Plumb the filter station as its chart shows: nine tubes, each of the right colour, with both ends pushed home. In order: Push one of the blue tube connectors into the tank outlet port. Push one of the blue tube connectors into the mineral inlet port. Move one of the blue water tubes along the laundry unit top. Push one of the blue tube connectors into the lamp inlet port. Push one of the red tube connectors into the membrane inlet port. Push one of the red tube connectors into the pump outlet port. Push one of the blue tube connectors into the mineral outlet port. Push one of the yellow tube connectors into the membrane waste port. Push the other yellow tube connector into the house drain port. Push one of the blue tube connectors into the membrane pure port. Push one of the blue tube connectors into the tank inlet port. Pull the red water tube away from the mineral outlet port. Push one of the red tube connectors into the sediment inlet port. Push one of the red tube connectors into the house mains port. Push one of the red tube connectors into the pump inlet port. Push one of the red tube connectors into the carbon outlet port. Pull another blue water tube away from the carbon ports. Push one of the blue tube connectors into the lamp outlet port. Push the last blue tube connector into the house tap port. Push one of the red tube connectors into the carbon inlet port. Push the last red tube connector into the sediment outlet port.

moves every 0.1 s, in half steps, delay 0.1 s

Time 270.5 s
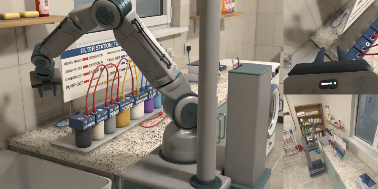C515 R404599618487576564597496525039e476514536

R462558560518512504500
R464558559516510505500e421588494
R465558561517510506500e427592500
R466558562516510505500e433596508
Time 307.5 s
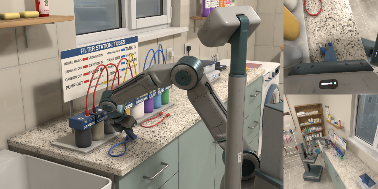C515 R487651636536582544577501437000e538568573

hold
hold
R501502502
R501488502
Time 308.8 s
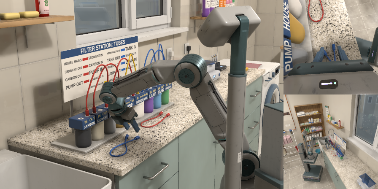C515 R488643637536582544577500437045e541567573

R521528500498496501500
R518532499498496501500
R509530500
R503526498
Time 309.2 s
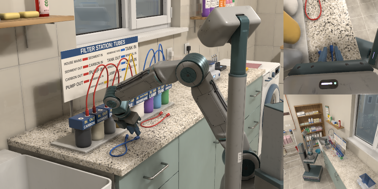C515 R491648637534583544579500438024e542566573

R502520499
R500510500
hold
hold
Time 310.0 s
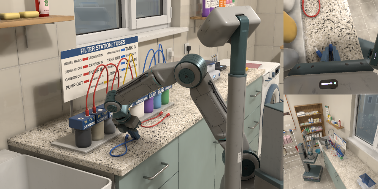C515 R491652637535583544579500438012e541567573

hold
hold
R500468500
R501434502497500504500
R504406507484508513500
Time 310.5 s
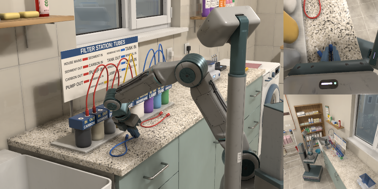C515 R491648637534583544579500438012e542566573

R508398514471518523500
R514396529465522531500
R521398541463524537500
R528402551464528538500
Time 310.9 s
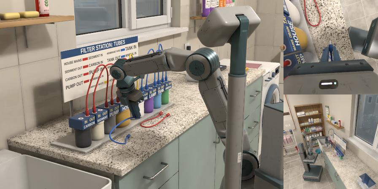C515 R493626641522595523571501429012e551562578

R531404556465530540500e520496537
R532408558465530545500e517500539
R536410560467530548500
R542414566471532551500
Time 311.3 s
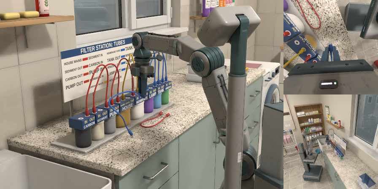C515 R499606652493600496554500416012e557561586

R543420570474534551500
R547432572477536554500
R551446575480538555500
R554466575486540556500
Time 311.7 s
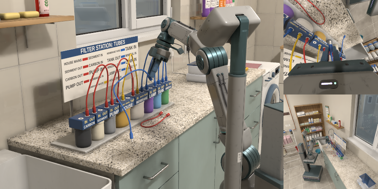C515 R509590667454588485531500405012e563561595

R554488580490542556500
R554512589494544551500
R555530598498546542500
R546540603501548527500
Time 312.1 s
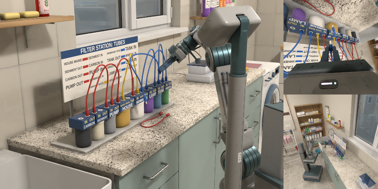C515 R519588683425566497505500400012e571560598

R533542605501548511500e485510522
R510544604500546500500
R489546603501544497500
R469544593501540497500
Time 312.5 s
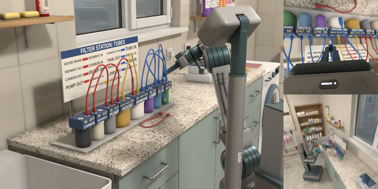C515 R526597707422556526468499405012e569562603

R453542579502534499500
R440540565502522499500
R437534551502512499500
R444528538
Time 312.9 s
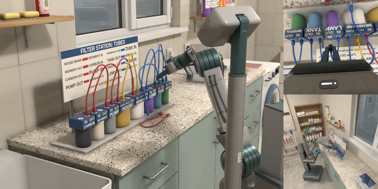C515 R517606723429557542449500414012e562567610

R456520527500502500500
R477512515
hold
hold
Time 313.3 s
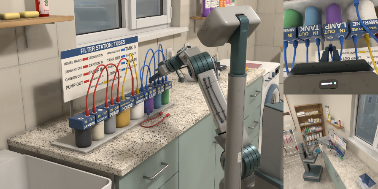C515 R509609729430557543447500415012e557572616

R499498498
hold
hold
R499506498502500503500e496500497
R499512498504498507500e498498497
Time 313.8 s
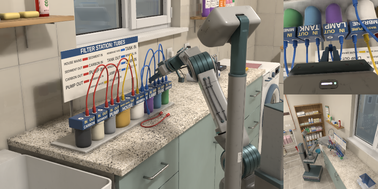C515 R509609728430557543447500415012e556572616

R499514498
R500512500
R500516500
R500518500
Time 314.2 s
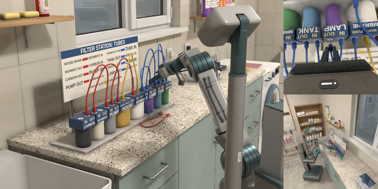C515 R509612728428554544448500415012e556572616

R502520499
R497526499498500501500
R497526499
R497524499
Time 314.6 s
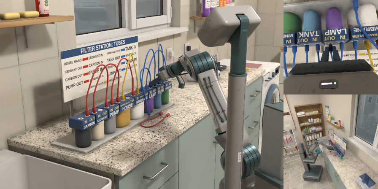C515 R509615728428553544448500415012e556572616

R498522501
hold
R498506501
R498498501
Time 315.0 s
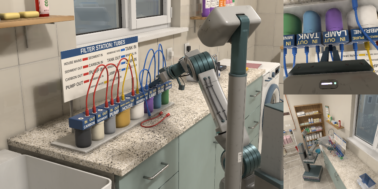C515 R509616728427552545448500415012e556572616

R498496501
hold
hold
R499496498501500502518
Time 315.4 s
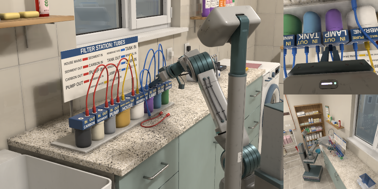C515 R509616728428554543448499415012e556572616

hold
hold
R501500502
R518498492
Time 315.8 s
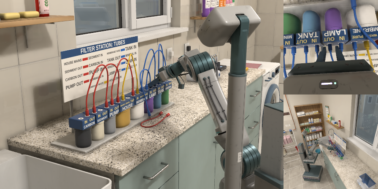C515 R509615728428554544448499415030e556572616

R546494472
R571494451
R577500441
R569516434497500495540
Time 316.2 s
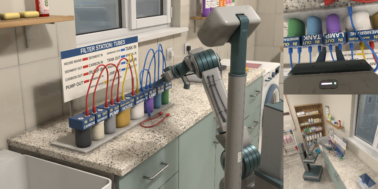C515 R517615723428553544448499415030e561567611

R556534428493500488540e527472446
R537550427489498481540
R517560436485498474540
R501556456486500476500
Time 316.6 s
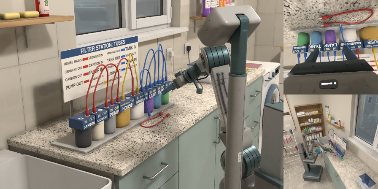C515 R529621708432560542448500415081e568561600

R487546477490500483500
R487532493494500490500
R493514499
hold
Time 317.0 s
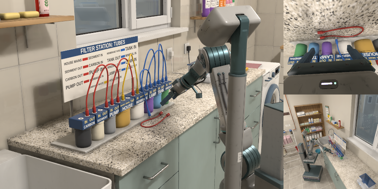C515 R528631702440571537448500415110e566561598

hold
hold
R477522497503500496460
R457546492507500492460
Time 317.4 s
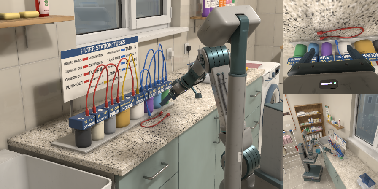C515 R528631702441572537448500415110e566561598

R440556495509498491460
R441550501510500492462
R442540512508500493500
R447530516504500495500
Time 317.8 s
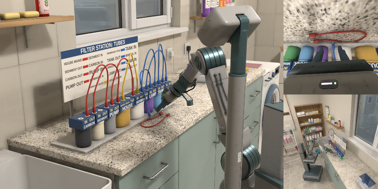C515 R517641702445573540448508415034e561562599

R456520520
R467512519
R477506515
R481504511
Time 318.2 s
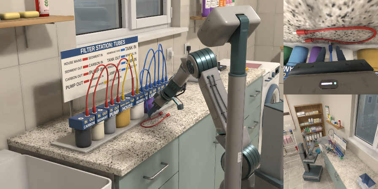C515 R507646705446573542449511415034e554566603

R490502506e485508502
R497502502502500499500e492504498
R500500500
R501500502500500500466
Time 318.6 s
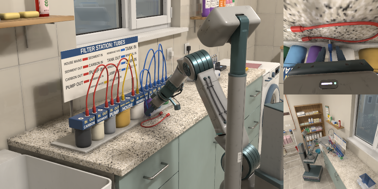C515 R505647707446573542449511415034e552568604

hold
R500500500
hold
hold
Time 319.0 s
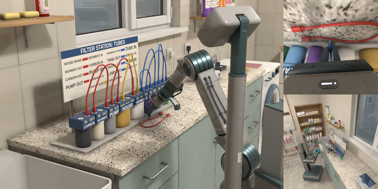C515 R505647707446573542449511415012e552568604

hold
R515476485
R528452468501500502500
R533430449501500506500
R523424439499500510500
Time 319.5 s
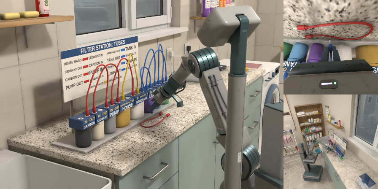C515 R509640702446572543448511415012e556565600

R505418431501500513500
R485416428501500513500
R461420435499498514500
R440424446500498516500
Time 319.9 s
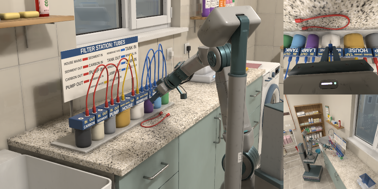C515 R508623688439567543447506415012e571557586

R422432463502498515500
R411442476501500513500
R412460494500500512500
R423478509500500509500
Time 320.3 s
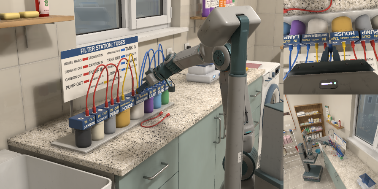C515 R492610681433561542448501415012e575556581

R438492516501498506500
R455500518
R476502511
hold
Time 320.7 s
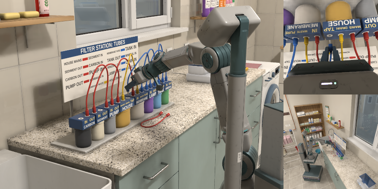C515 R480608684430558542448499414012e566558585

R500498500
hold
hold
hold
hold
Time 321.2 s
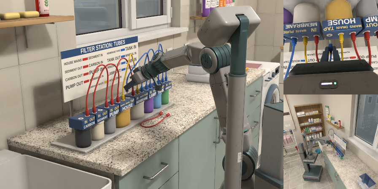C515 R480608684430558542448499414012e565558586

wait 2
R503510501
R503522501500502500500
R503522501e492502498
R500516500
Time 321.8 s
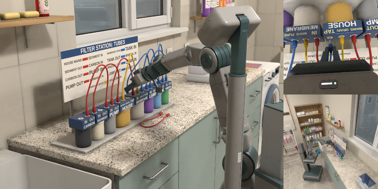C515 R480611684430558542448499415012e565558586

R499514498
R501518502
R502520499
R500528500
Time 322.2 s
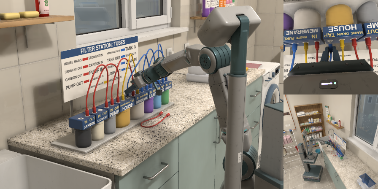C515 R480614684430558542448499415012e564559586

R498526501
R498526501
R498522501
R498516501
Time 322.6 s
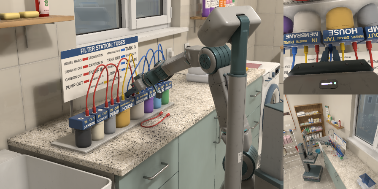C515 R480616684430557543447499415012e564559586

R498508501
R498498501
R498496501
hold
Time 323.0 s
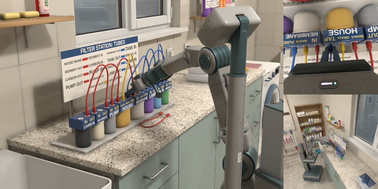C515 R480616684431558542447499415012e564559586

hold
R500498500502500499518
hold
R500500500
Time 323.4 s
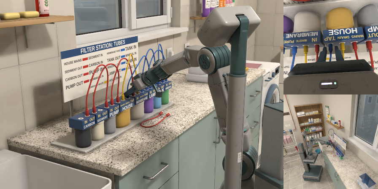C515 R480616684431559542447500415030e563559586

hold
hold
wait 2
R536500487502494495500
R570502474505486484515
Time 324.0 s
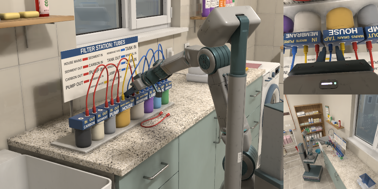C515 R480616684431559542448500415030e563559586

R587504479508476468500
R580516492510468456500
R576524505513464449500
R577524514512462448500
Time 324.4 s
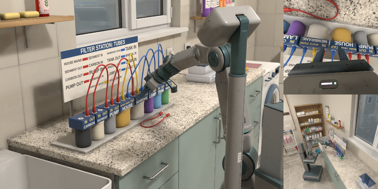C515 R497619680440572534467517407045e571557584

R570526523512462448500
R563530531512462448500
R561530535513462449500
R556528539513464449500e454516528
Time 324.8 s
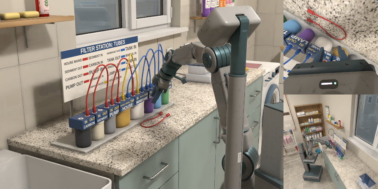C515 R512624685461588528503532405045e567558587

R551528542513464449500e449520528
R546528545512462448500
R542528550513462449500
R536528553513464449500
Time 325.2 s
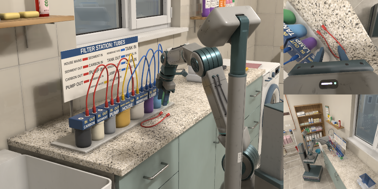C515 R521629693484594529536533413045e558562594

R531528551513464449500
R524528551513462449500
R518526549514462451500
R512528546514464451500
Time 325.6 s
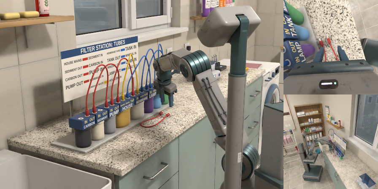C515 R529636706513591539572518433045e548568600

R507532537512468459500
R504534528508476468500
R503522514506488483500
R500508504503496494500e485508497
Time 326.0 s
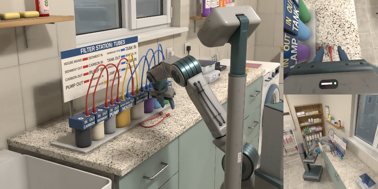C515 R530643713528583549587500450045e540573603

hold
hold
R498518501502500499478
R496532500505498497500
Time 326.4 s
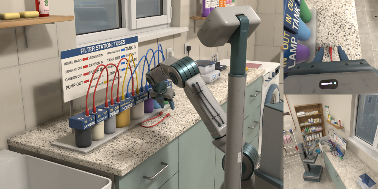C515 R530643713528582550587500451045e539574602

R494536501
R496528500
R500522500
R500518500
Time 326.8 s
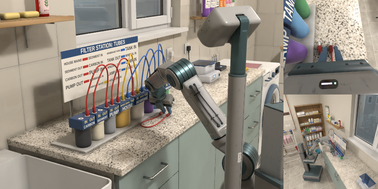C515 R529650713529580552587500451023e536576603

R500510500
hold
hold
R500500500500500500477
hold
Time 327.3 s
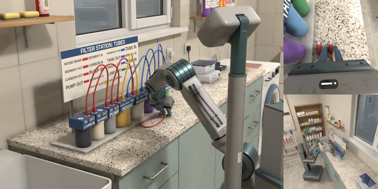C515 R529652713529580552587500451023e535577603

hold
hold
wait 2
R503464489500508500500
R505426476500514500500
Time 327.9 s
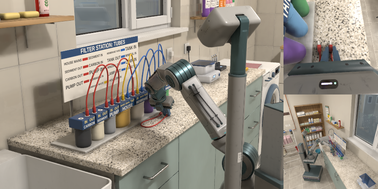C515 R529652713530580552587500451012e535577603

R506400458501518502500e517472461
R507394448500520500500
R504392438500520500500
R506392433500522500500
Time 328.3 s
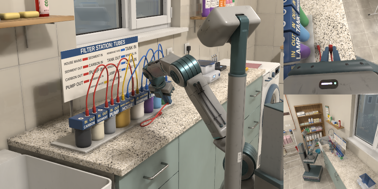C515 R530634705535580549581500442012e539571596

R502400426500524500500
R498414419499526498500
R491448411499528498500e506490458
R489478406499530498500
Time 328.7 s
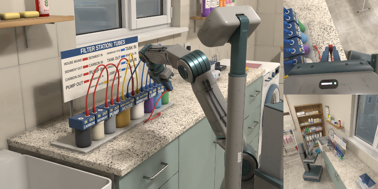C515 R531613690542580542571501429012e545566587

R482496402499532498500
R477498401498532501500
R468500398495532507500
R463498397491534517500
